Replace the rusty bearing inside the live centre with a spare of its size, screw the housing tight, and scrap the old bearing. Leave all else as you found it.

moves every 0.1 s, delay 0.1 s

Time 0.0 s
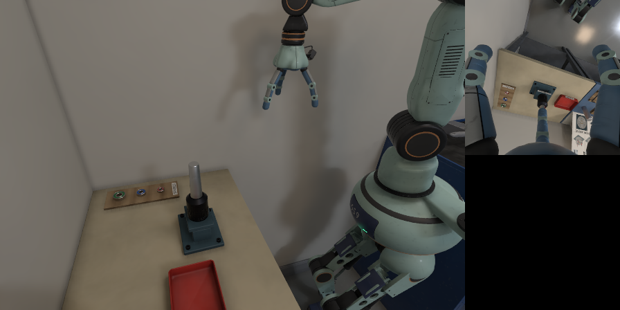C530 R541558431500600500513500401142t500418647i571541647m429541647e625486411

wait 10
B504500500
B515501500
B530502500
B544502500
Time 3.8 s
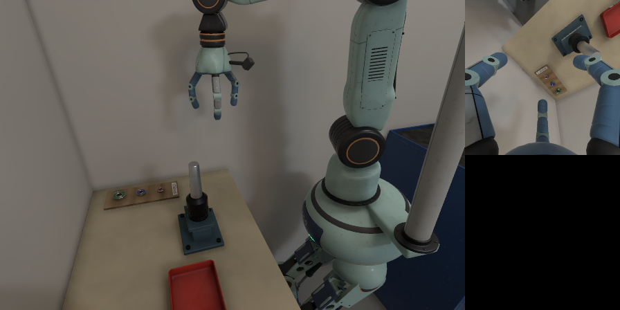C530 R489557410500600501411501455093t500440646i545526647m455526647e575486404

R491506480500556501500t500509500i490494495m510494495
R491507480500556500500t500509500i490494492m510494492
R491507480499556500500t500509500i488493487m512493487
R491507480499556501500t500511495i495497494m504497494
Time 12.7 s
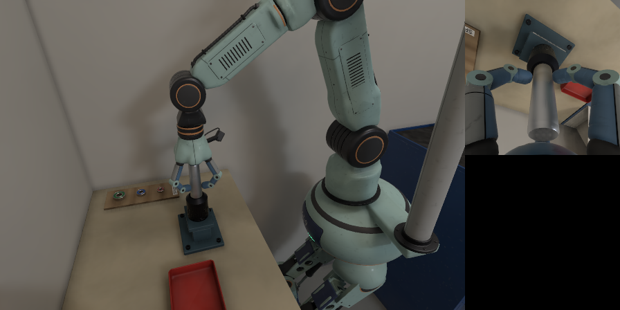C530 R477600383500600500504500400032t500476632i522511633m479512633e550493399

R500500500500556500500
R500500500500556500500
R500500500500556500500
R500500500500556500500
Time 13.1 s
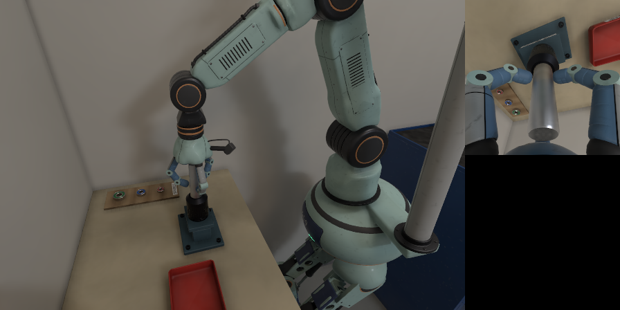C530 R477600383500600500428500430033t500476632i521512633m479512633e550493399

R500500500500556500500
R500500500500556500500
R500500500500557500500
R500500500500557500500
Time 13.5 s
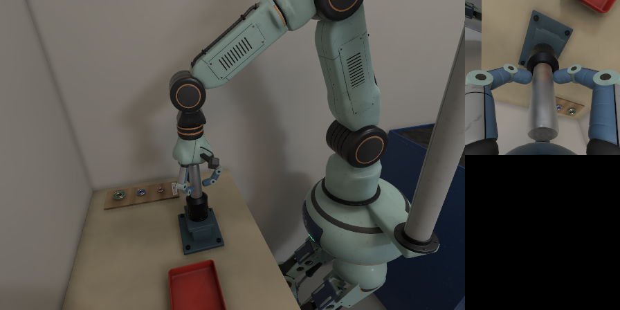C530 R477600383500600500400500507033t500476632i521512633m479512633e549493399

R500500500500556500500
R500500500500557500500
R500500500500556500500
R500500500500556501500
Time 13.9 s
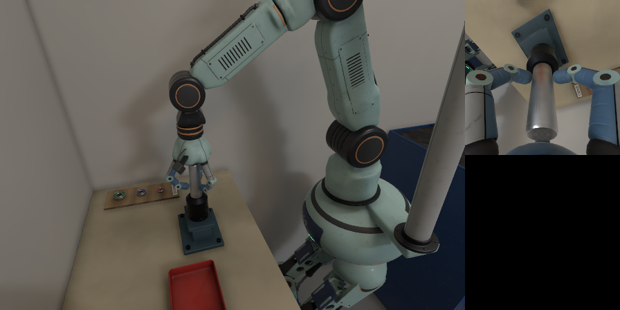C530 R477600383500600500439500580033t500476632i521512633m479512633e549493399

R500500500500557501500
R500500500500555500500
R500500500500547500500
R500500500500537500500
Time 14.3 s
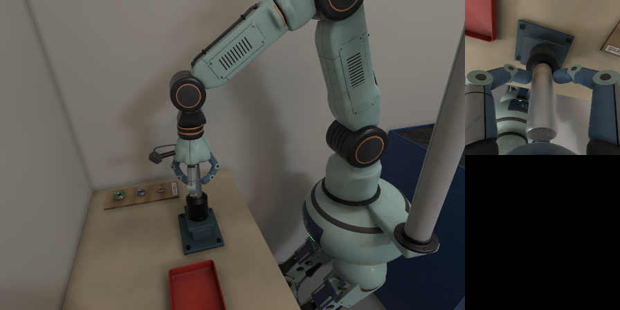C530 R477600383500600500517500599033t500476632i521512633m479512633e550493399

R500500500500521500500
hold
R500500500
hold
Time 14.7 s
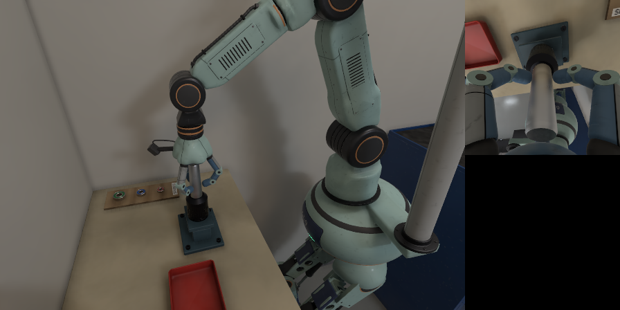C530 R477600383500600500542500591033t500476632i521512633m479512633e550493399

Rt500505500i495498500m504497500
R500500500500499500500
R500500500500498500500i495497500m504497500
R500500500500495500500t500501499i497498498m503498498
R500500500500490500500t500506496i491494493m510494493
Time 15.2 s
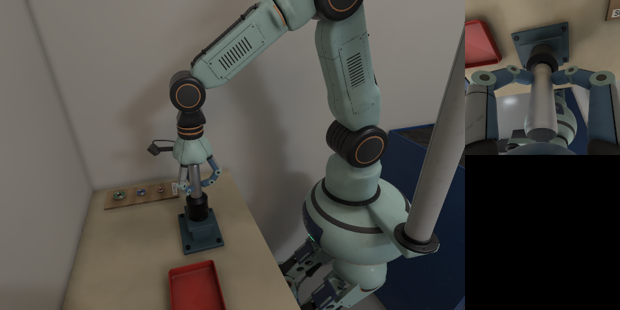C530 R477600382500600500540500592026t500479633i518511633m481511633e550493399

R500500500500480500500t500508494i489493491m512494491
R500500500500469500500t500507495i491494493m511495492
R500499500500456500500t500506496i492494494m510495494
R500499500500446500500t500506497i492494495
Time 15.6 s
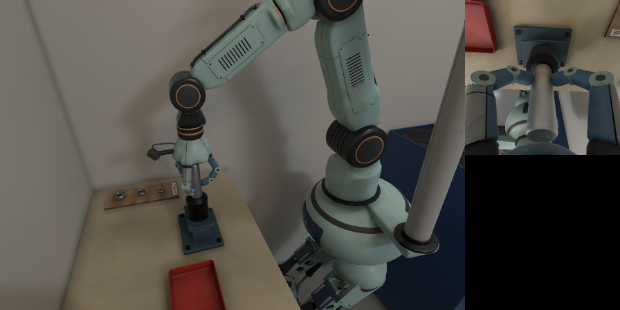C530 R477600383500600500505500600024t500479632i517510632m482510632e549493399

R500499500500441500500i492494494
R500499500500440500500t500508496i490493494m511495493
R501499500500440500500t500509495i489493492m512494492
R501499500500440500500m513494492
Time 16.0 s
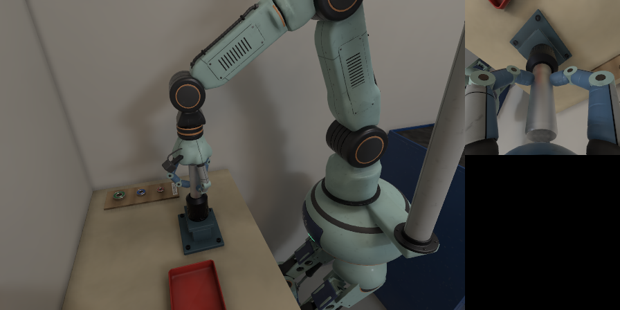C530 R477600382500600500426500568024t500479632i517510632m482510632e550493399

R500499501500440500500
R500499501500440500500m512493492
R500499501500440500500
R500499501500440500500
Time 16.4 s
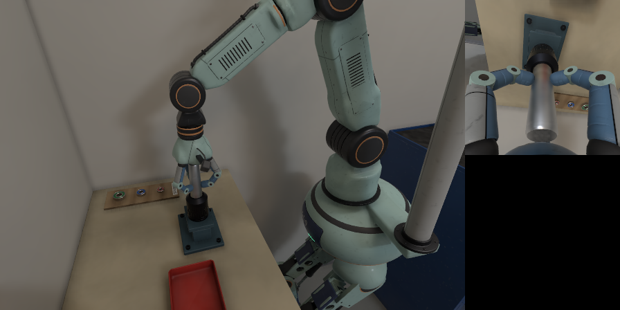C530 R477600382500600500401500485024t500479632i517510632m483510632e550493399

R500499501500439500500
R500499501500440500500
R500499501500441500500i490493493
R500499501500441500500
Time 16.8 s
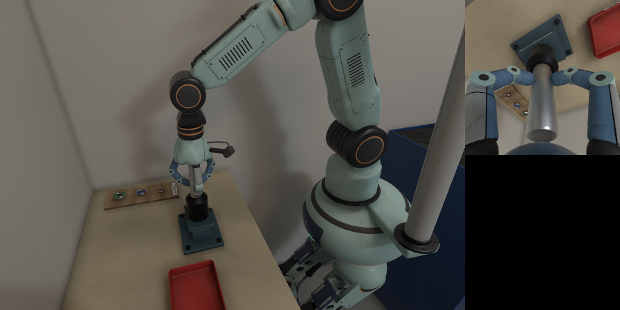C530 R477600382500600500450500413024t500479632i517510632m483510632e550493399

R500499501500440500500
R500499501500440500500
R500499501500441500500
R500499501500441500500
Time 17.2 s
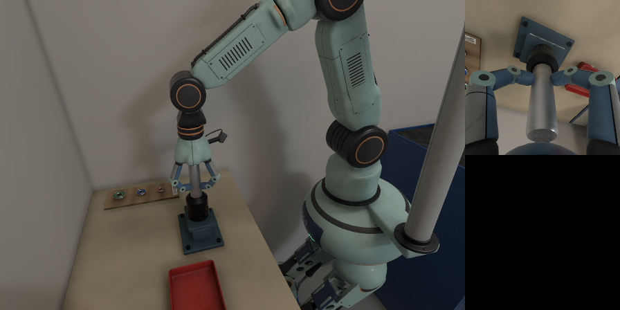C530 R477600382500600500547500411024t500479632i517510632m482510632e550493399

R499499501500440500500t500508496m511494493
R499499501500441500500
R499499501500449500500
R500499500500458500500
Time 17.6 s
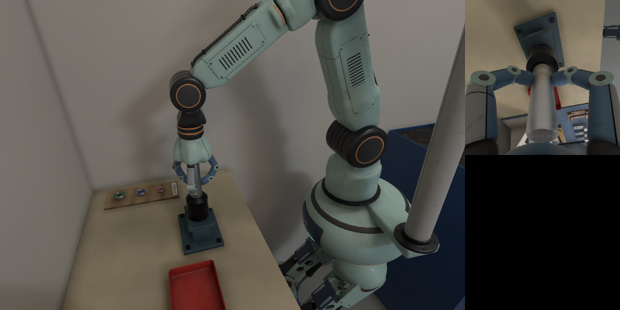C530 R477600382500600500595500467024t500480632i517510632m482510632e550493399

R500499500500475500500
R500499500500491500500
Rt500506496i493493495m509495494
Rt500505497i494494496m508496495
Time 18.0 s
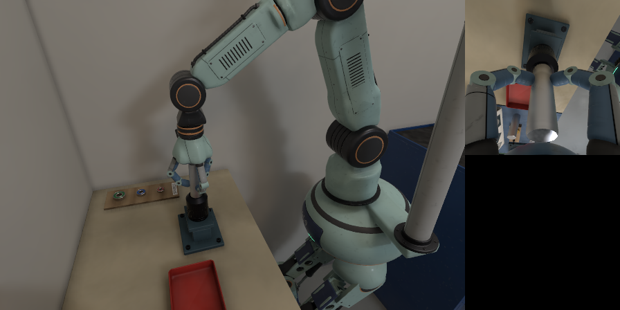C530 R477600382500600500600500498024t500480632i517510632m482510632e550493399

Rt500506496i493493494m509495494
Rt500507496i491493494m510494494
Rt500508495i490493493m511494493
hold
R500498501t500505497i494495496m507496496
hold
Rm508495495
Rt500506496i492494495m509495494
R500499500500501500500t500503498i496497497m505497497
R500499500500503500500t500501500i499500500m501500500
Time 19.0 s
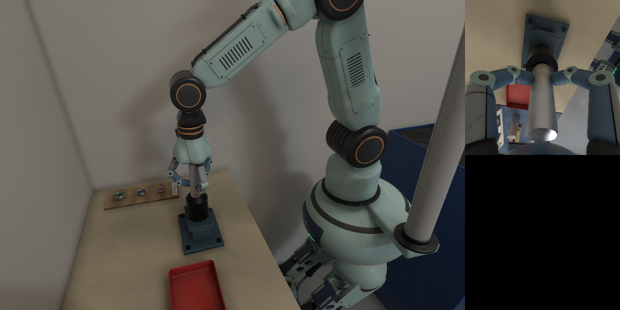C530 R478600383500600500600500497024t500479632i517510632m482510632e550493399

R500499500500508500500t500498500i502501500m498501500
R500499500500516500500t500497500i503502500m497501500
R500499500500529500500
R500500500500544500500i501501500
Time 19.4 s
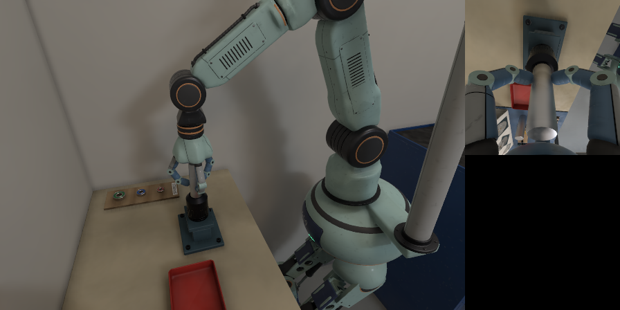C530 R477600383500600500598500479030t500477632i519511632m480511633e550493399

R500500500500553500500i501500500m499501500
R500500500500556500500i501500500
R500500500500556500500
R500500500500556500500
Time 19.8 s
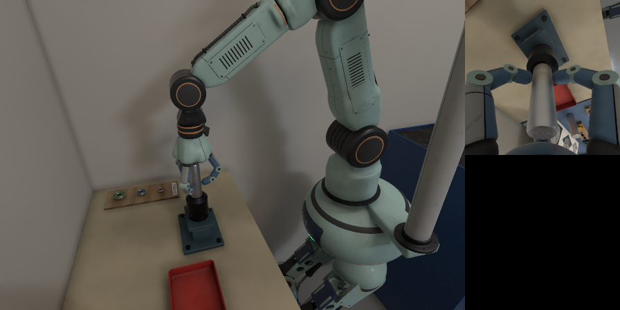C530 R477600383500600500555500416032t500476632i521512632m479512633e550493399

R500500500500557500500
R500500500500557500500
R500500500500556500500
R500500500500556500500
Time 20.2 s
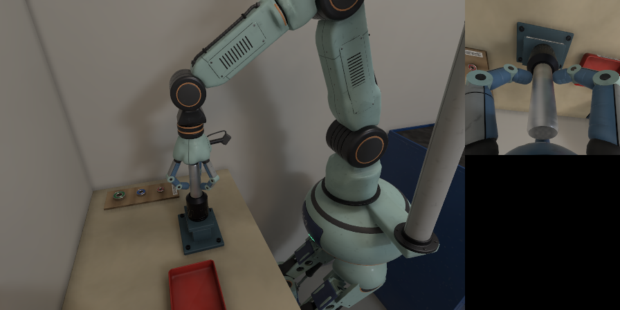C530 R477600383500600500473500404033t500476632i521512632m479512633e550493399

R500500500500556500500
R500500500500557500500
R500500500500557500500
R500500500500557500500
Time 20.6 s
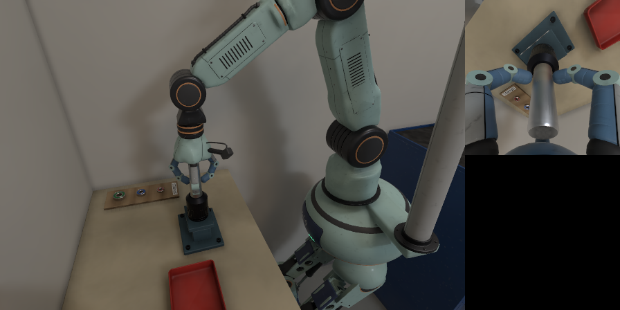C530 R477600383500600500410500456033t500476632i521512632m479512633e550493399

R500500500500556500500
R500500500500556500500
R500500500500557500500
R500500500500557500500
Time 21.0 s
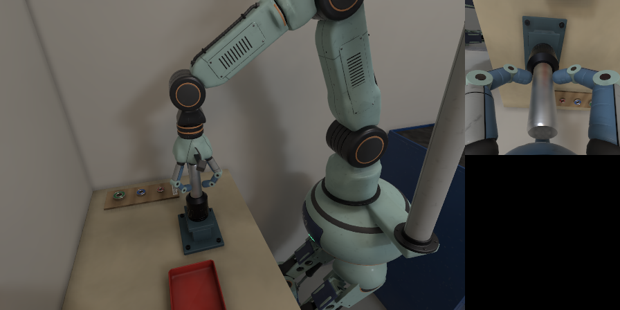C530 R477600382500600500408500538033t500476632i521512632m479512633e550493399

R500500500500556501500
R500500500500556501500
R500500500500557500500
R500500500500557500500
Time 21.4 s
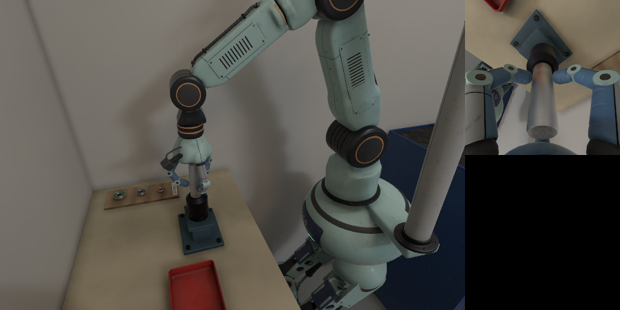C530 R477600382500600500478500598033t500476632i521512632m479512633e550493399

R500500500500551500500
R500500500500542500500
R500500500500529500500
R500500500500513500500
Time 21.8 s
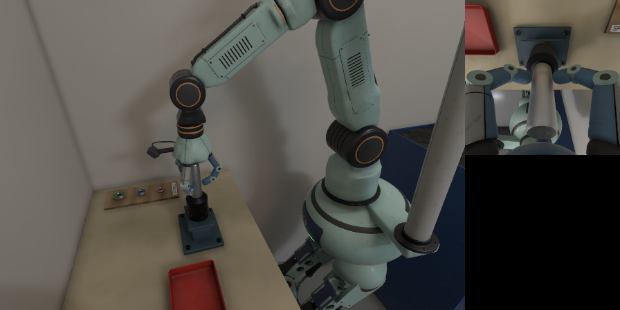C530 R477600382500600500536500593033t500476632i521512632m479512633e550493399

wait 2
R500500500500500500500
hold
Rt500505500i496498500m505498500
R500500500500499500500
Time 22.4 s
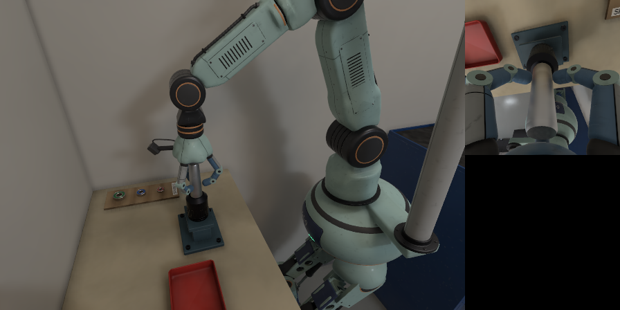C530 R477600382500600500542500591031t500477632i520512632m479512633e550493399

R500500500500496500500i496498500m504498500
R500500500500493500500t500501499i497498498m503498498
R500500501500485500500t500506496i490494493m510494493
R500500500500475500500t500511493i485491488m516491488
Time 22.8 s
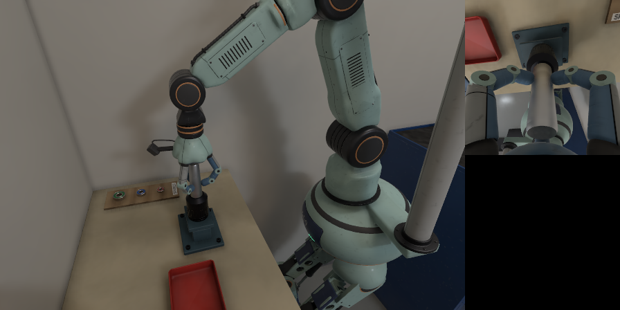C530 R477600383500600500530500595025t500479632i517511632m482510632e550493399

R500500500500462500500i486491489
R500499500500450500500i487491491m514493490
R500499500500443500500t500510494i488491491
R500499500500440500500m513493491
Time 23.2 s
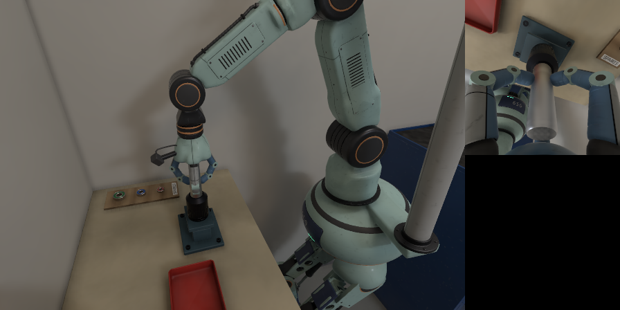C530 R477600382500600500462500593024t500479632i517510632m483510632e550493399

R500499500500440500500t500509495i489492492
R501499500500440500500m512494492
R501499501500441500500
R500499501500440500500t500508495i490492493
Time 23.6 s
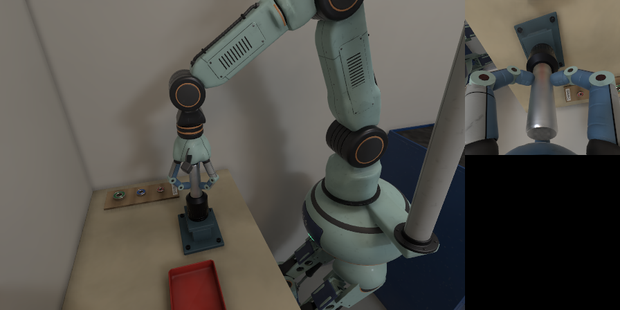C530 R477600382500600500404500529024t500479632i517510632m483510632e550493399

R500499501500440500500m511494492
R501499501500440500500
R501499501500440500500
R500499501500440500500
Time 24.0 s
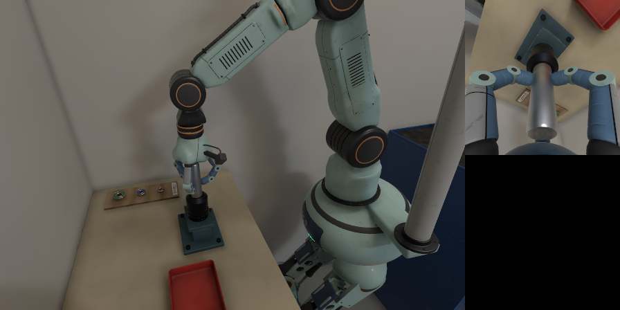C530 R477600382500600500417500444024t500480632i517510632m483510632e550493399

R500499501500440500500
R500499501500441500500
R500499501500440500500
R500499501500440500500
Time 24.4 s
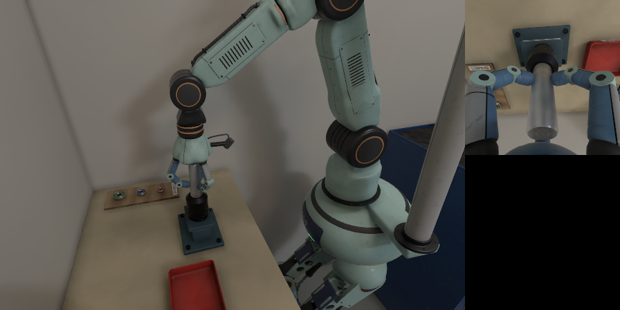C530 R477600382500600500492500400024t500480632i517510632m483510632e550493399

R500499501500440500500
R500499501500440500500
R500499501500441500500
R500499501500440500500
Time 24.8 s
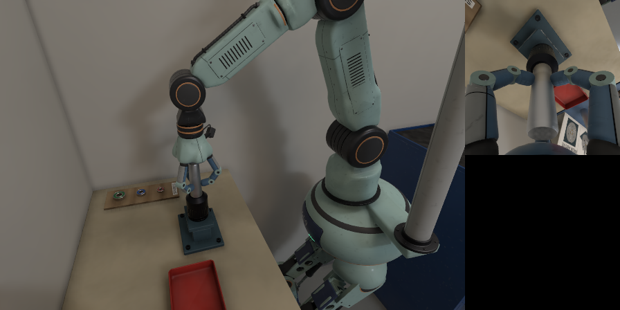C530 R477599382500600500573500431024t500480632i517510632m483510632e550493399

R500499501500444500500
R500499501500452500500
R500499501500466500500i491491493m511494493
R500500501500484500500
